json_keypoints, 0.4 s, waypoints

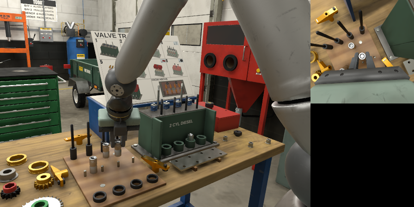R 540 93 66, 40 -14 -91, -35 -94 0, 20. Base. Camera -55 367 366, 80 -54 -26, -55 -83 4
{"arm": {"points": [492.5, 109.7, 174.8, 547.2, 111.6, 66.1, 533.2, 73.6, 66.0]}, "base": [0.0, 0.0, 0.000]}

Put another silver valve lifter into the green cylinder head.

{"arm": {"points": [410.2, 52.0, 265.9, 461.2, 44.3, 157.1, 454.3, 25.5, 157.0]}, "base": [0.0, -0.1, 0.000]}
